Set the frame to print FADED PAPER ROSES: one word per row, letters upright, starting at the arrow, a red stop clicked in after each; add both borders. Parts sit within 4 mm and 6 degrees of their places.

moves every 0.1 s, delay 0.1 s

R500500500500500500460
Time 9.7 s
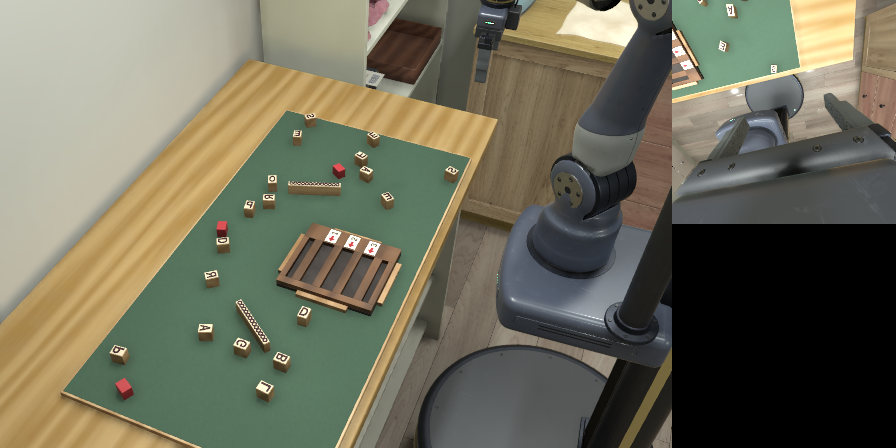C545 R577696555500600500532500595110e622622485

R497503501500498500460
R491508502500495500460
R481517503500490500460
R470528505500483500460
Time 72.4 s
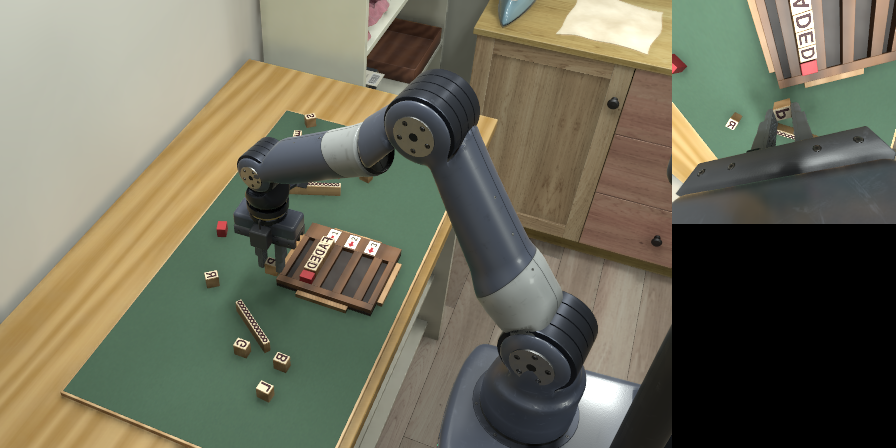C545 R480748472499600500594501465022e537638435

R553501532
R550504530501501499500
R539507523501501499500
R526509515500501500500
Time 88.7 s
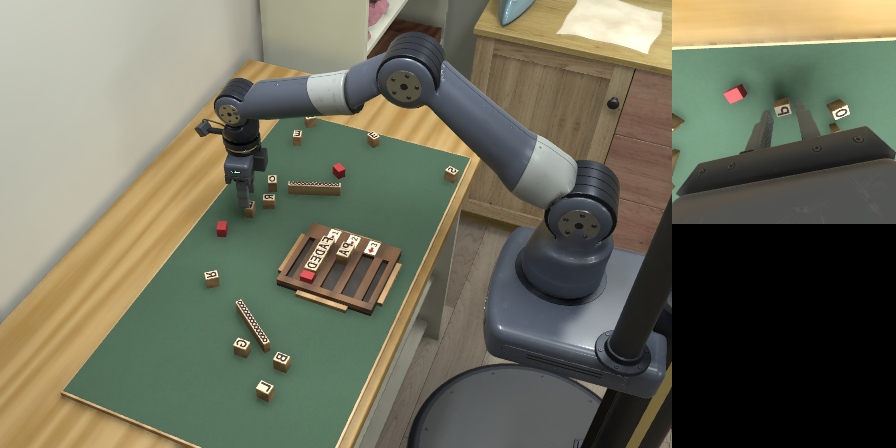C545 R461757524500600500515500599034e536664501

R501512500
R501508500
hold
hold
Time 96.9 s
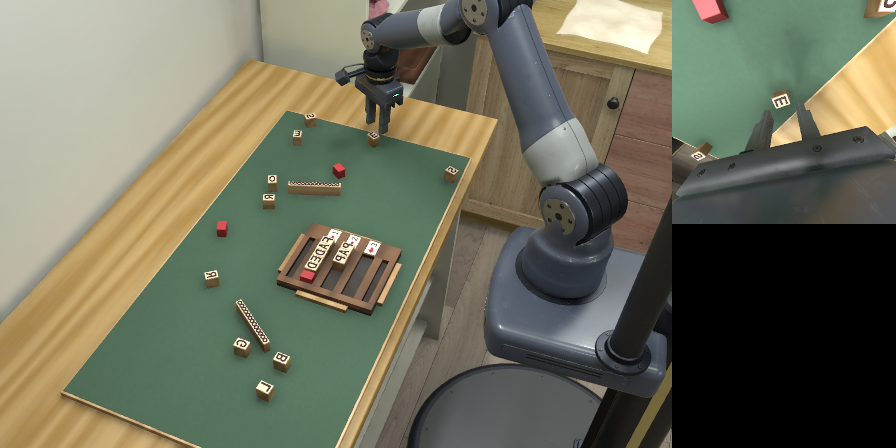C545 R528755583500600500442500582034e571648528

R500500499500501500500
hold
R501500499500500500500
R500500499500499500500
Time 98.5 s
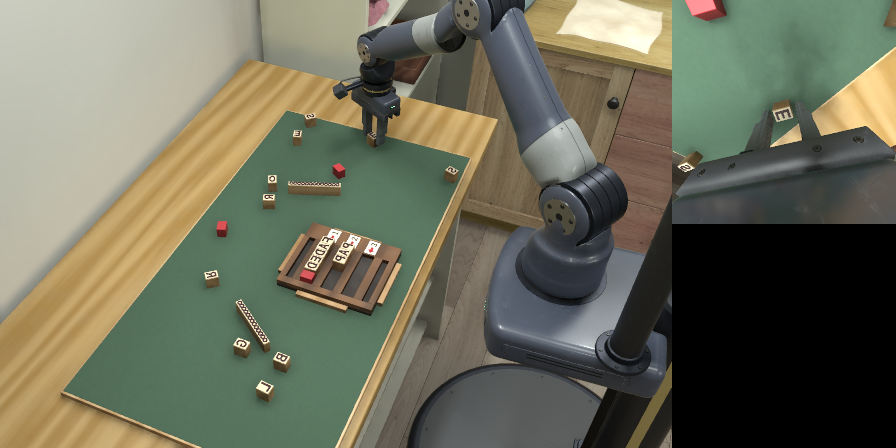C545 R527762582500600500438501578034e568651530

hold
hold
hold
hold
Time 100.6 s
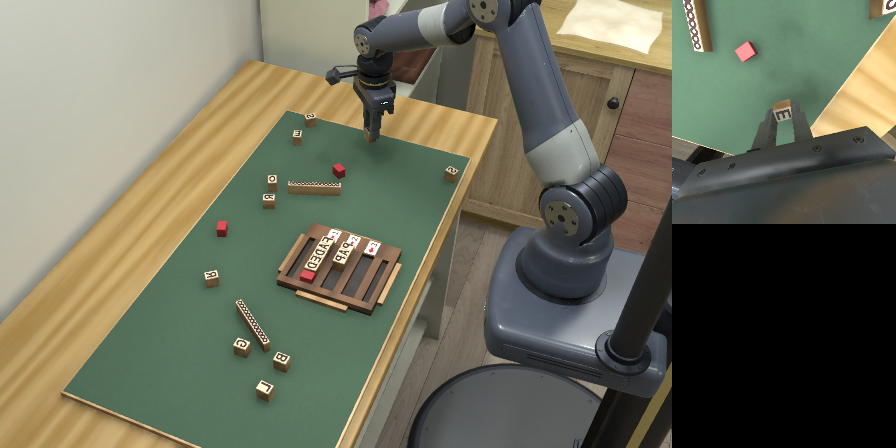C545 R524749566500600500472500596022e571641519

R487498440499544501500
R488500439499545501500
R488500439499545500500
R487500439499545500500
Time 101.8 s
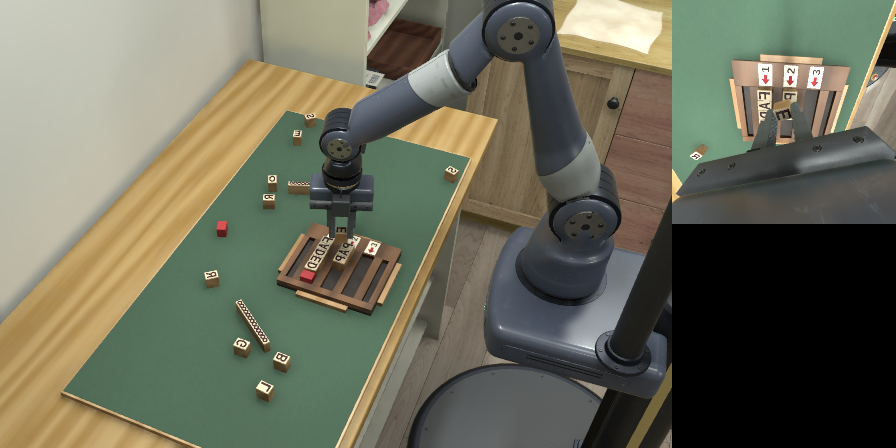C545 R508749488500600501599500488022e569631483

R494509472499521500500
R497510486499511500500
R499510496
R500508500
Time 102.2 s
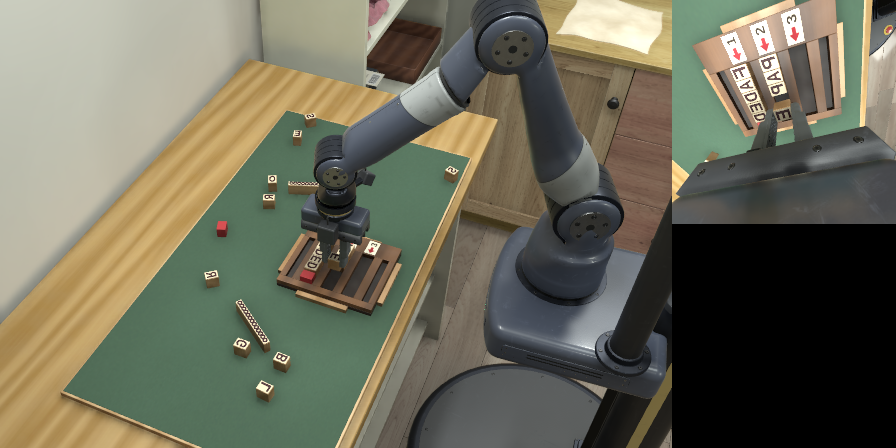C545 R506753478500600500592500462022e565633478

R500505501
hold
hold
hold
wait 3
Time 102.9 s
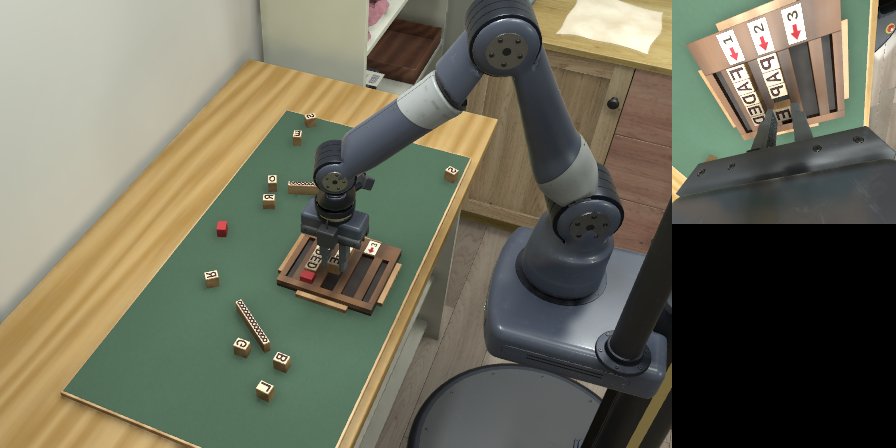C545 R506755478500600500593500462022e563634478

R501500501
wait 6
R502502503500501500500
R503505505
R502507504
R501508503
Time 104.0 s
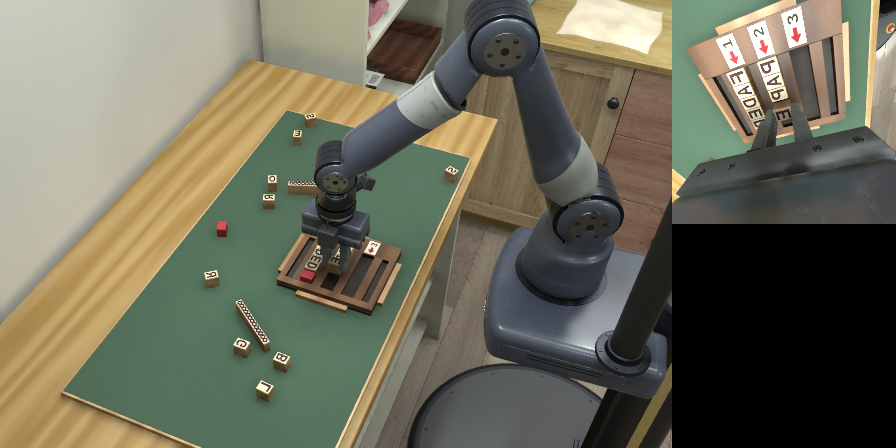C545 R506756479500600500592500461022e562634478

R501508502
R502507501
R501505501
hold
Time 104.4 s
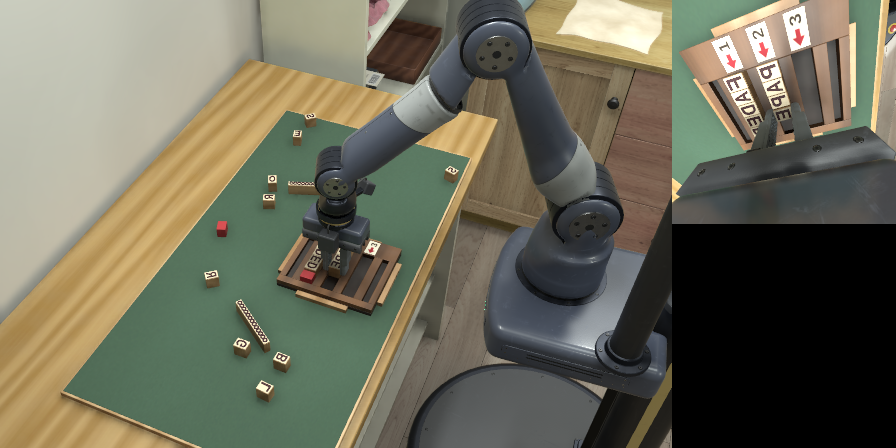C545 R506760480500600500592500461022e560636479

hold
R501500501500500500510
R501500501500500500507
hold
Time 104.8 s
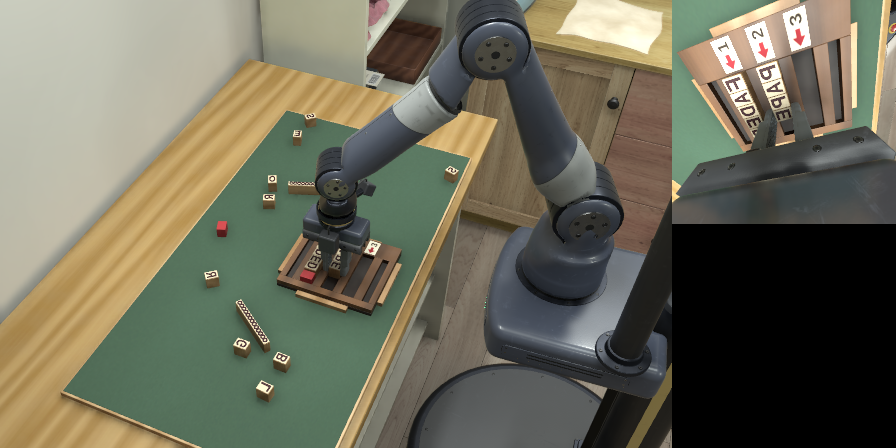C545 R506760480500600500592500461028e560636479

hold
R501496500
R501490500
R497483500500499500500
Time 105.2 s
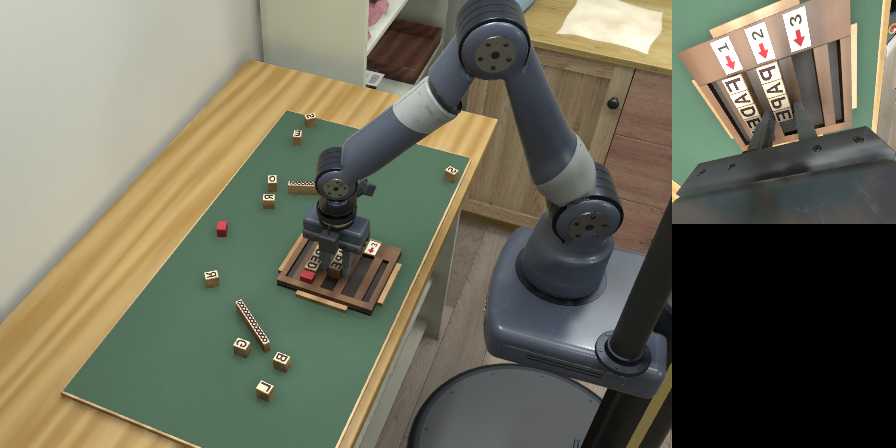C545 R506760480500600500592500461029e560636479

R490478500500497500500
R479480500500493500505
R465488499500489500500
R453495499500485500500
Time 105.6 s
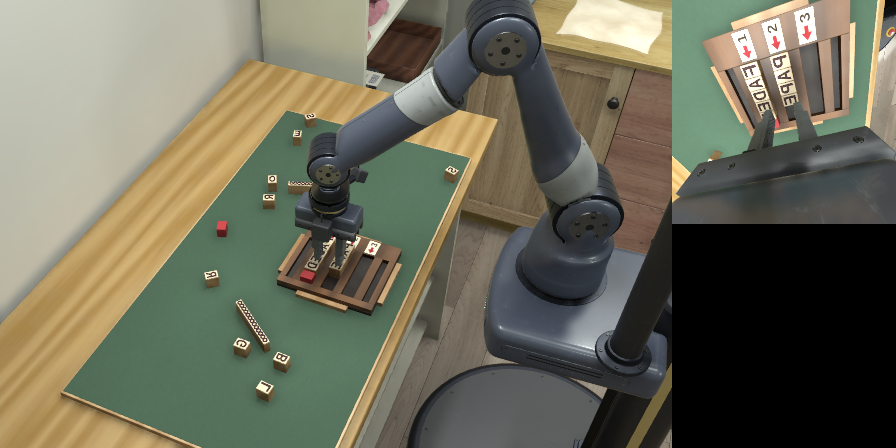C545 R502752479500600500594500466031e562634478

R445498499500482500500
R441499498500480501500
R439501498500480501500
R442503498500481501500
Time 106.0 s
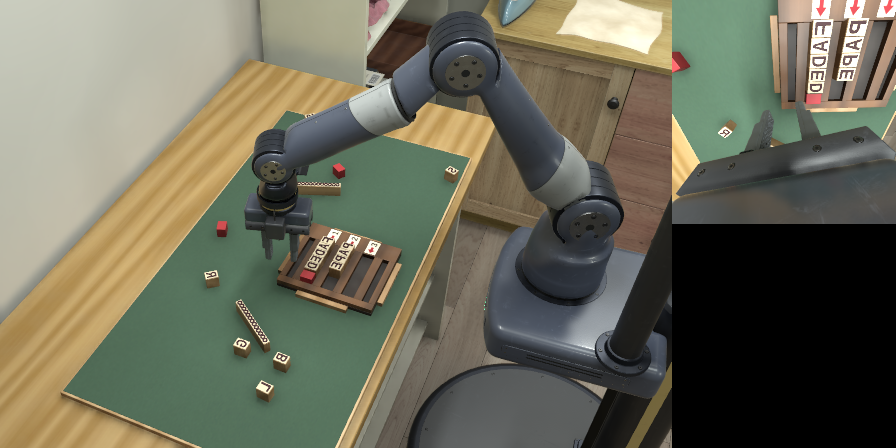C545 R478750478500600500600500492034e549645478

R445505498500482501500
R454506499500485501500
R466508499500489501500
R480507500500494501500
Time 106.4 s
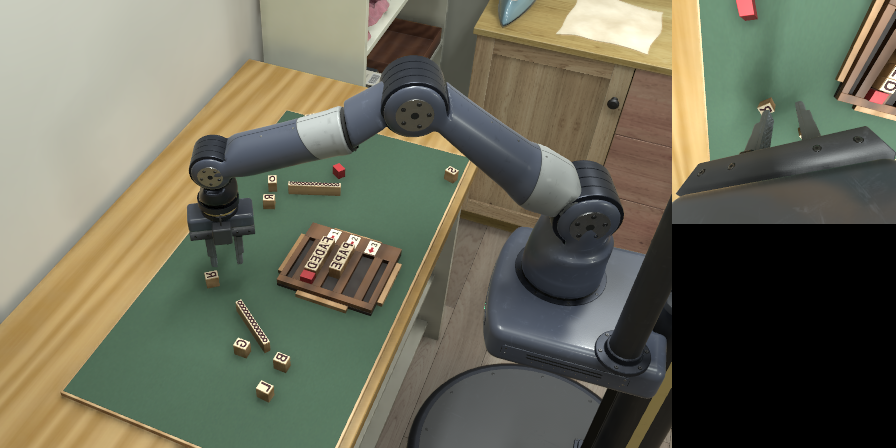C545 R455753477501600500598499518034e533663478

R492505500
R498503501500499501500
hold
hold
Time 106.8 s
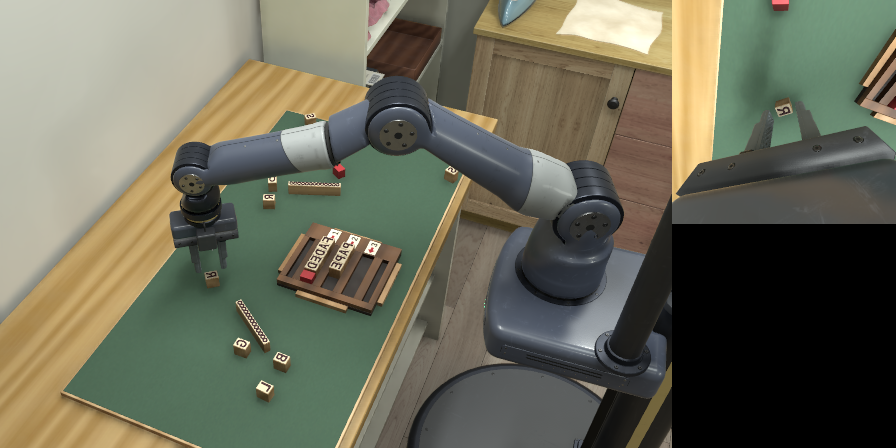C545 R449756477500600500597500524034e529669477

hold
hold
R501504500500498500500
R501509499500497500500
R501513499500498500500
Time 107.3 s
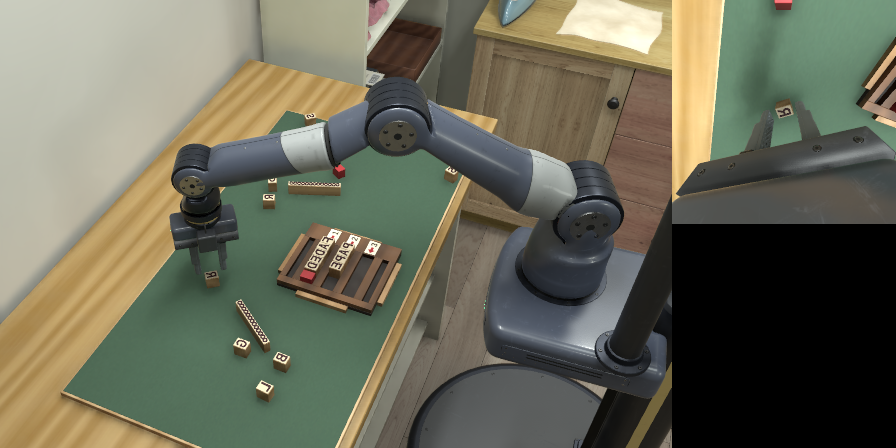C545 R449757477500600500596500526034e529670477

R501513500
R501508501
hold
hold
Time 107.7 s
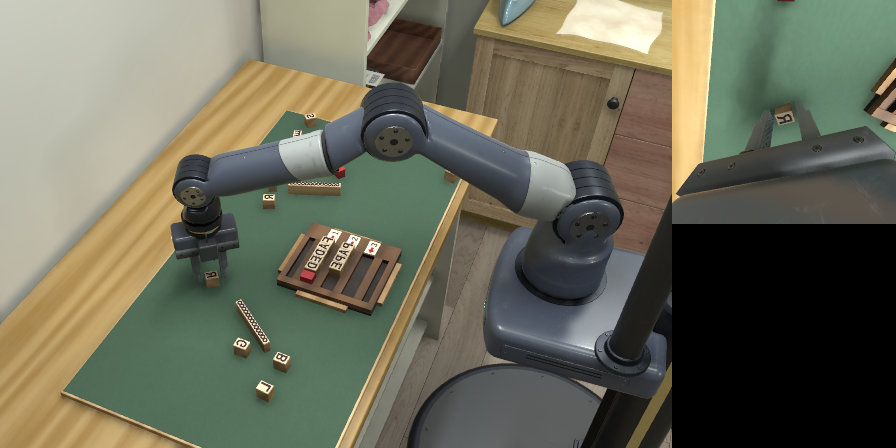C545 R449762476500600500596500527034e528672477

R501499500500500500475
R501499500
hold
hold
hold
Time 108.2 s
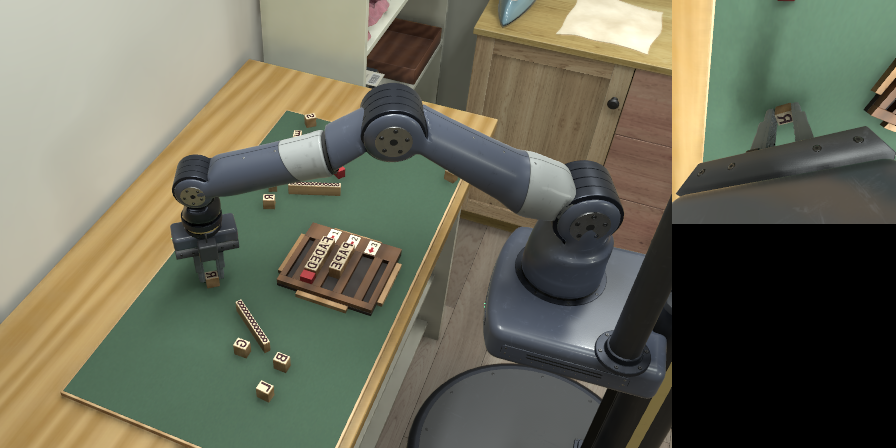C545 R449762476500600500596500527023e527672477

hold
R501494501
R502489501
R502482500500499501500
R504478500500496500500
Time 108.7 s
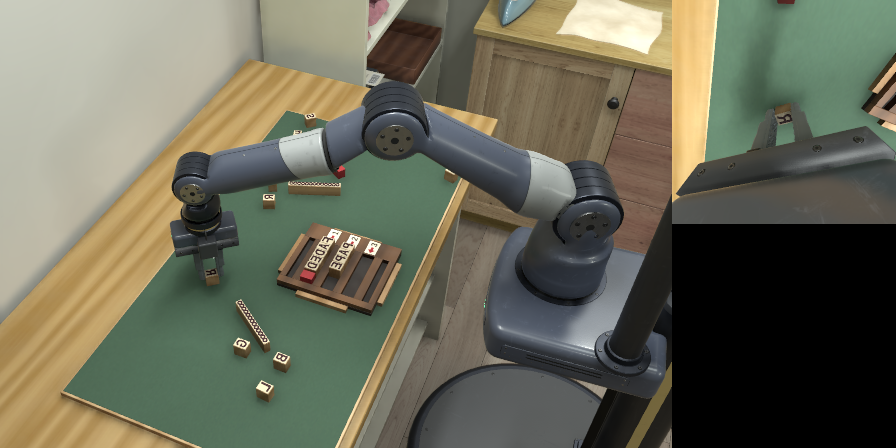C545 R449760476500600500596500527022e528671477

R510476500500489500500
R516478500500481500500
R523483499500471500500
R529490499500464499500
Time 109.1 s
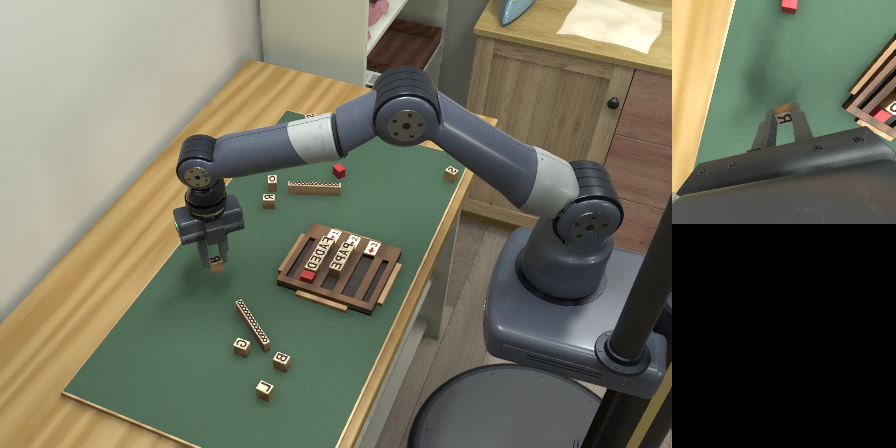C545 R452750476499600500590500543022e533663477

R533495499500460500500
R534498499500459500500
R533499498500459499500
R533499498500458499500
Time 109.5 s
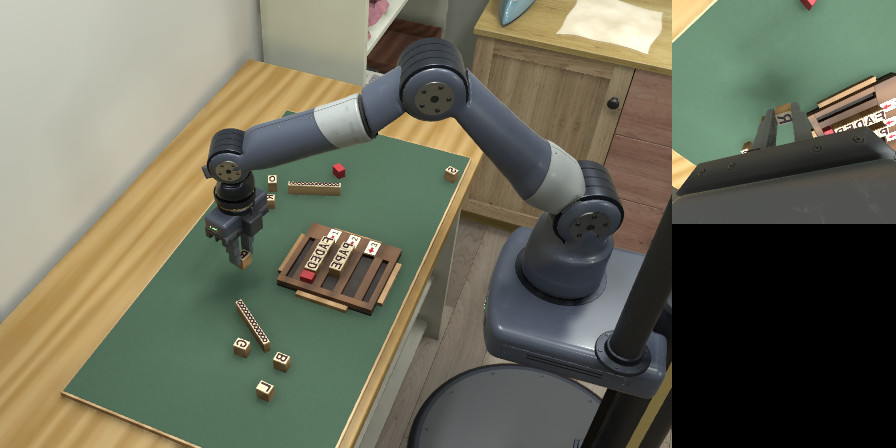C545 R465748476499600500552500585022e542651477

R534499499500458500500
R534499499500458500500
R533499498500459500500
R533499498500458500500
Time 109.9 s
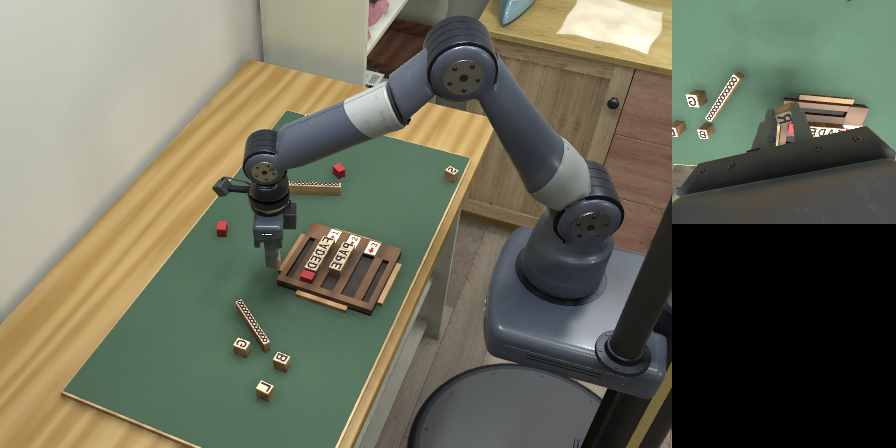C545 R480748475500600500492500600022e551643477

R533499499501458500500
R533499499501458500500
R532501498500460499500
R529504499500464499500
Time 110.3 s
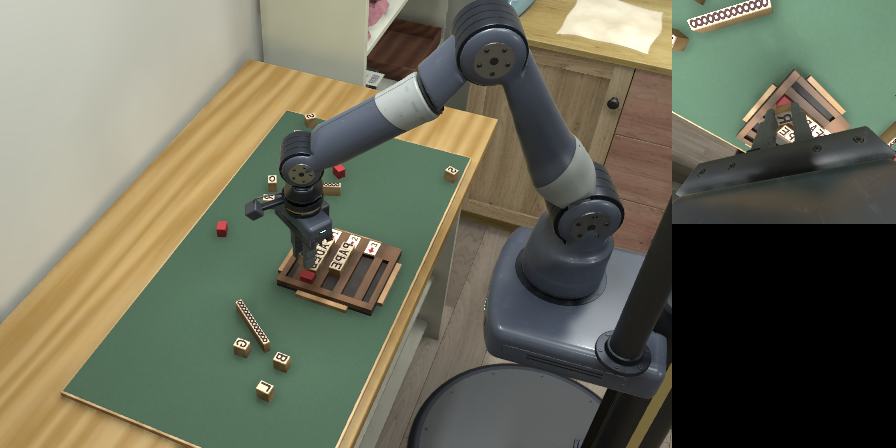C545 R494748475499600500435499576022e560636476

R522507499500472500500
R516509500500480500500
R509510500500490500500
R503509500500497500500
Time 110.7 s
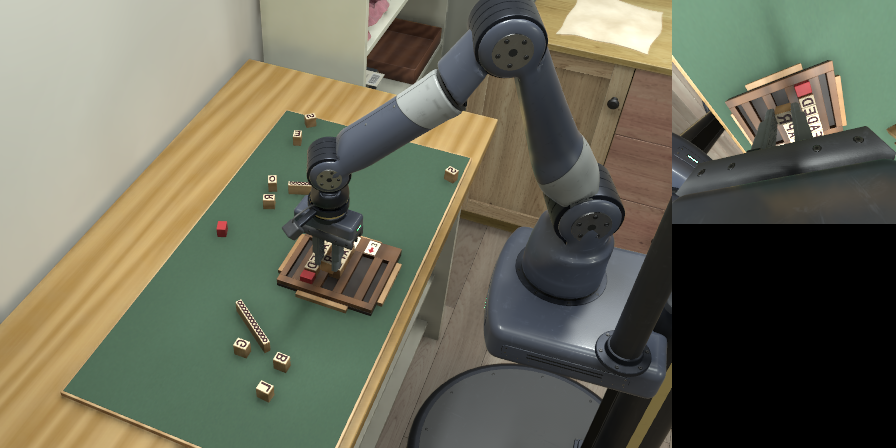C545 R503751474500600500409500542022e564633476

R501507500
R500505501
R501503501500500500500
hold
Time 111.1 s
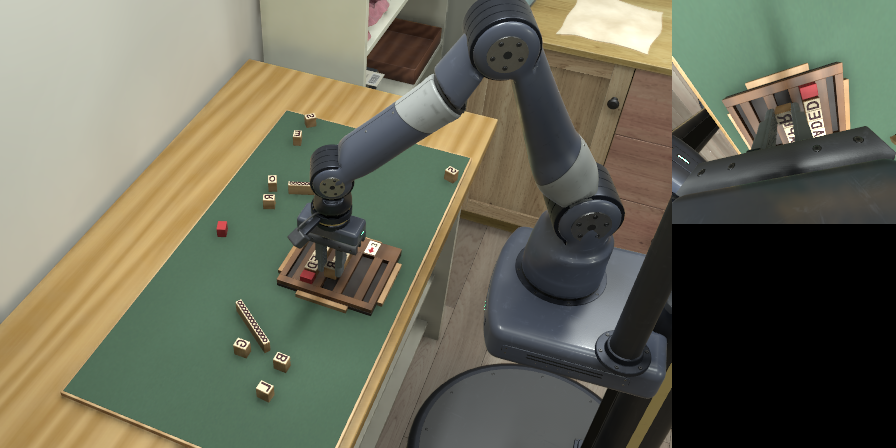C545 R504754474500600500408500539022e562634476

hold
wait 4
R501503502
R501506503500499500500
R501508502
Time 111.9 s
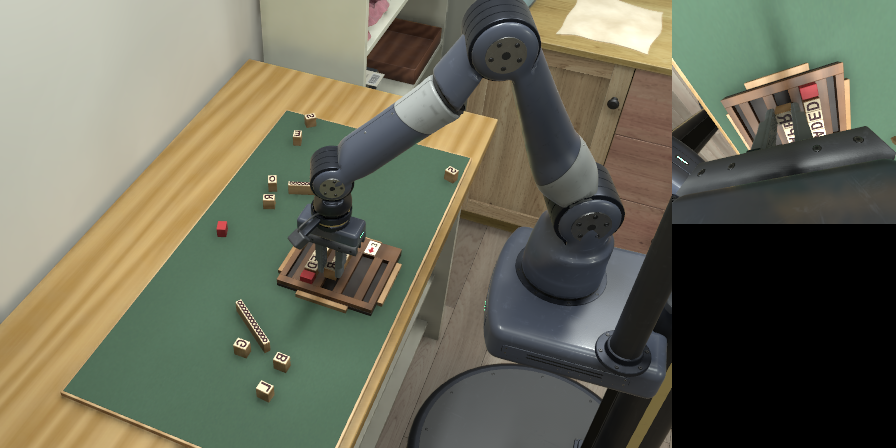C545 R504755474500600500408500539022e562635476

R501508501
R502508501
R502508502
R501505501
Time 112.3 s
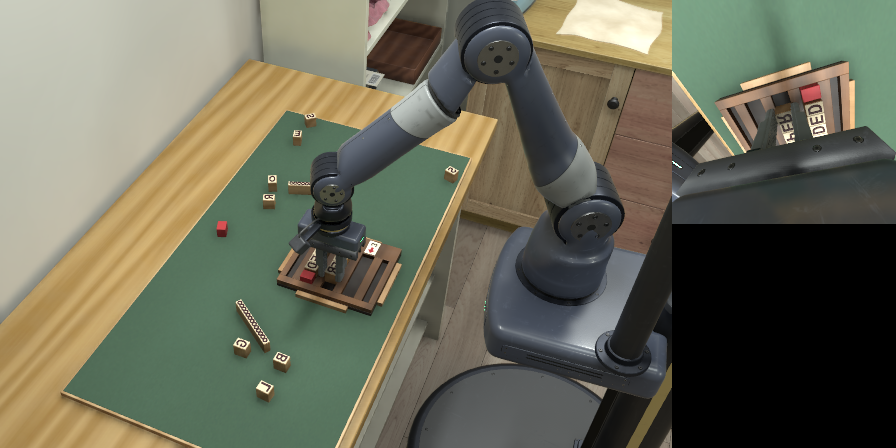C545 R504759475500600500408500538022e560636476

hold
hold
R500501501500500500510
R500501501500500500507
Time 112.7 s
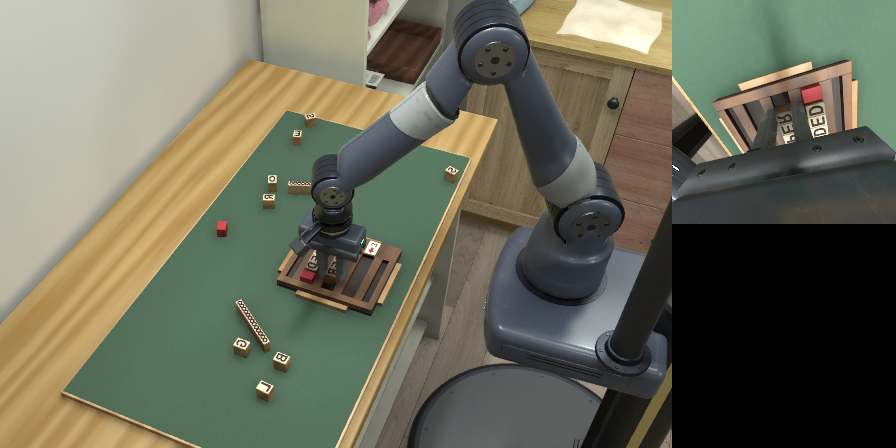C545 R504760475500600500408500538022e559636476

hold
hold
R501496500
R501489500
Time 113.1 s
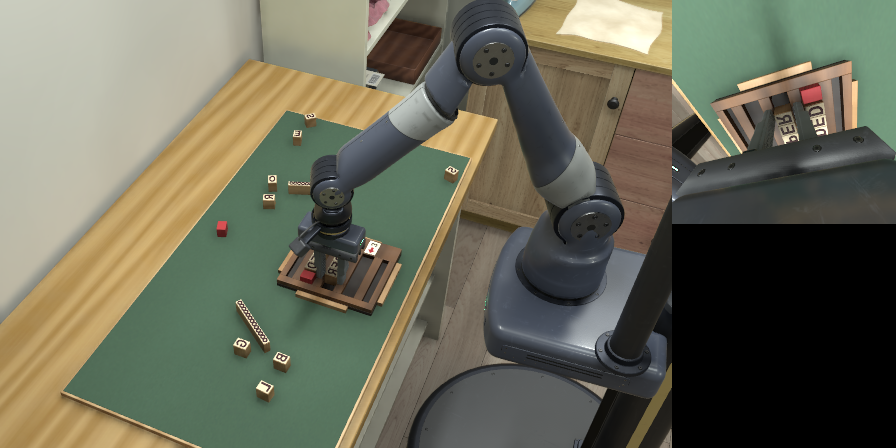C545 R504760475500600500408500538029e559637476

R498482502500502500500
R493477505500505500500
R484481511500510500505
R473488518500518501500
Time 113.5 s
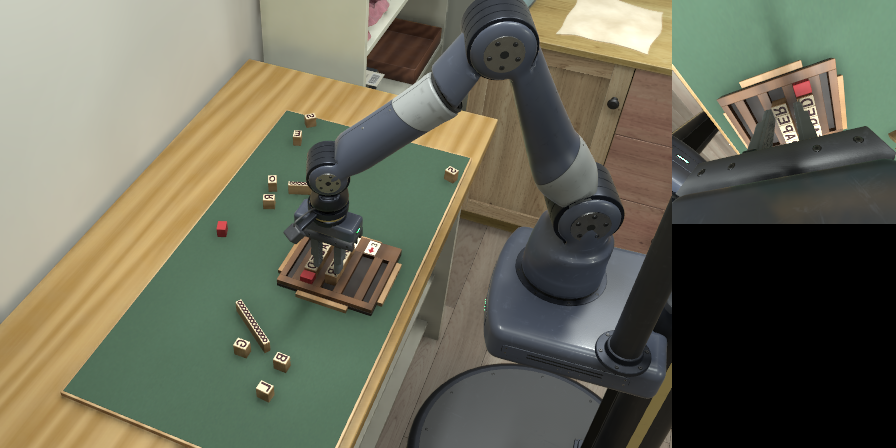C545 R502752476500600500410500543030e562635477

R464495525500524500500
R457498529500528500500
R454500530500529500500
R454500530500530501500
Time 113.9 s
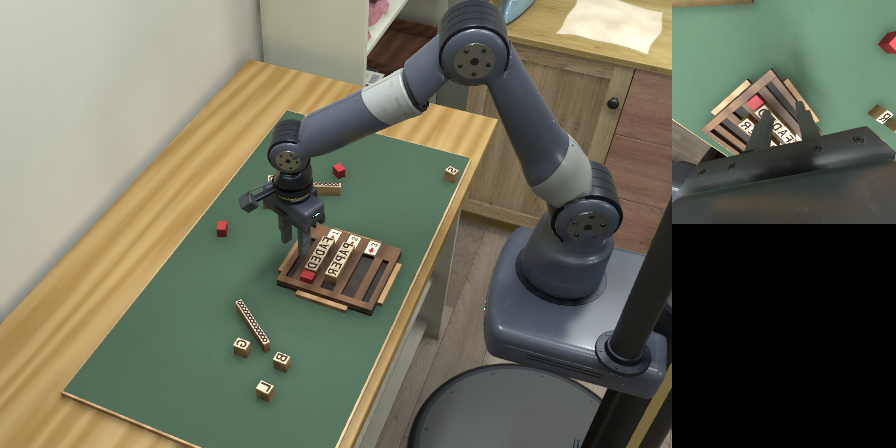C545 R485750487500600500432500573034e554640481

R454500530500530501500
R454500530500530501500
R455502529500529500500
R457505527500527501500
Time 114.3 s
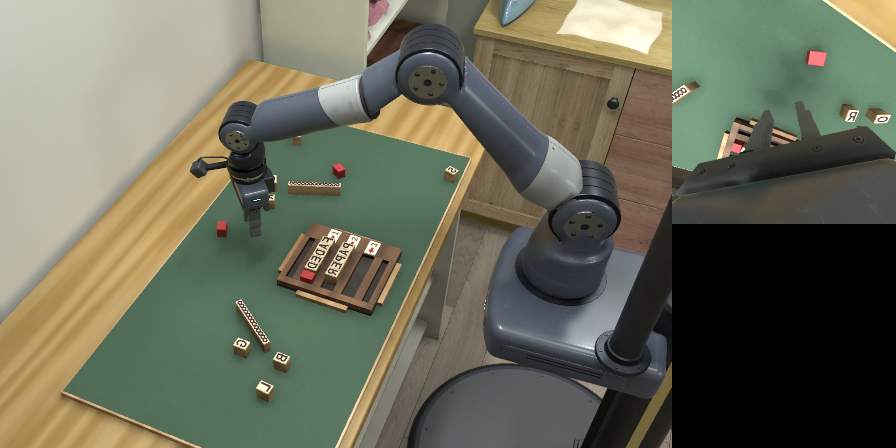C545 R464751500500600500471500596034e541653488

R464508523500523501500
R474509517500517501500
R484508511501511501500
R494505505
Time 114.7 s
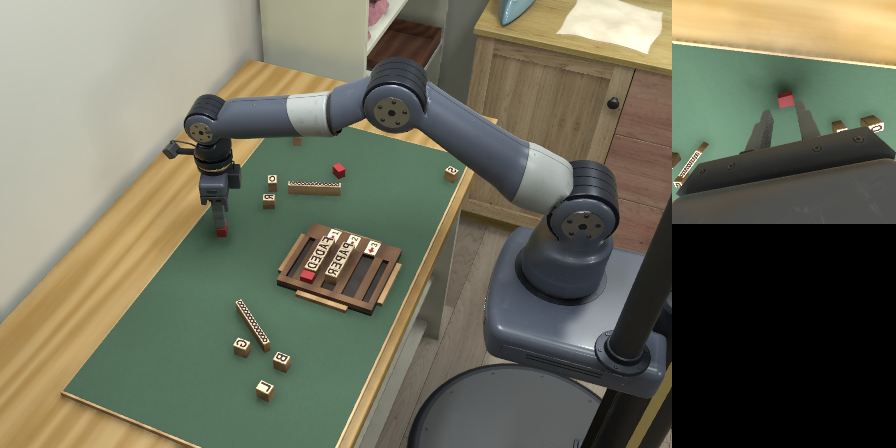C545 R450755508501600499502500600034e530671493

R499503501
hold
hold
hold
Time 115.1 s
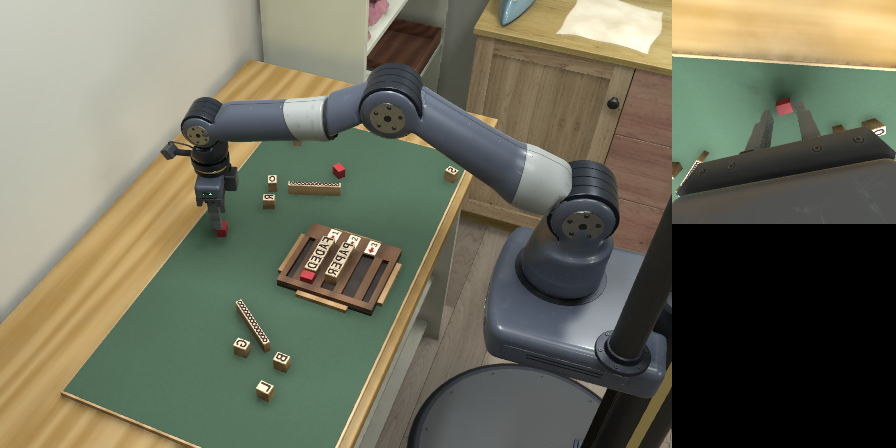C545 R449756509500600500504500600034e528674494

R501503500
R501506500
R501508500500501500500
R501508500
R501509500
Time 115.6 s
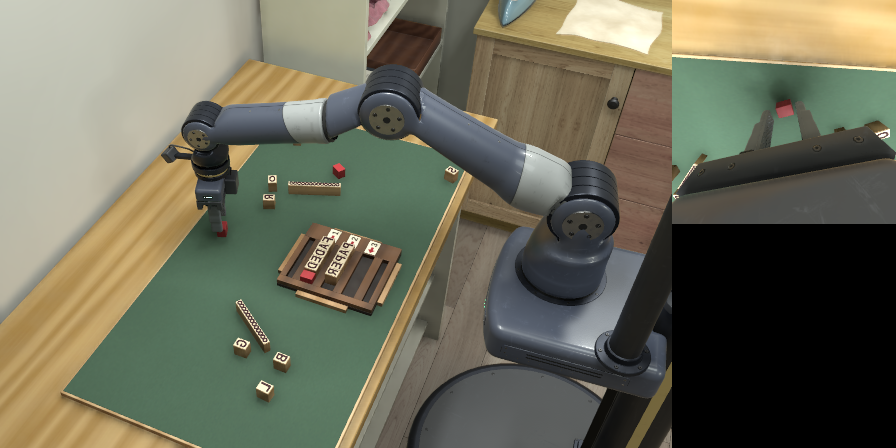C545 R449759509500600500504500600034e528675494

R501509500
R501505500
hold
hold
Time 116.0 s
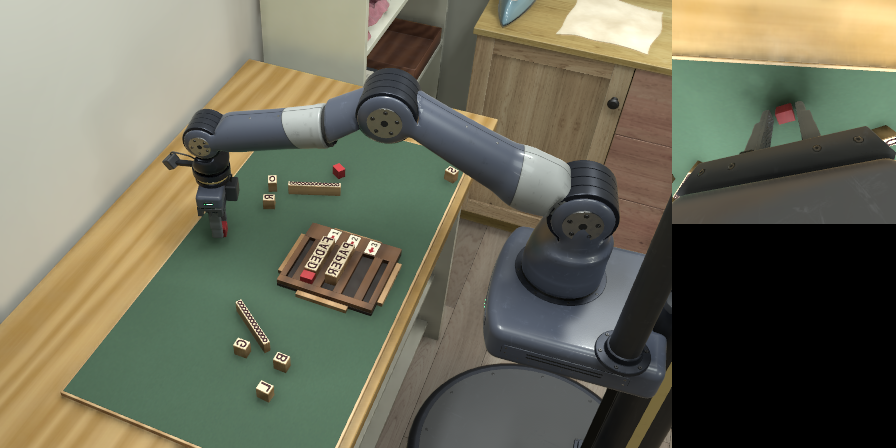C545 R449762509500600500505500600034e527676494

R501500500500500500475
hold
hold
hold
